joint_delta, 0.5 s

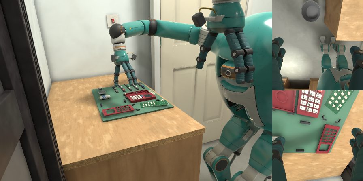R joints 113 76 -81 93 -67 76 111, 554 -214 109, 1 27 -96, -34 91 26, 126, tips 0 -75 146, 12 74 147, -12 74 147. L joints 137 84 -81 117 -61 98 -26, 414 217 244, 0 0 -100, 0 -100 0, 126, tips 0 75 145, 12 -74 147, -12 -74 147. Torso joints 383. Base. Camera 735 570 354, -27 -90 -33, -95 31 -5

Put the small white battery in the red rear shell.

R582538413507461567598500t500500500i500500500m500500500 L496500498502498496500500 T501 B500500500
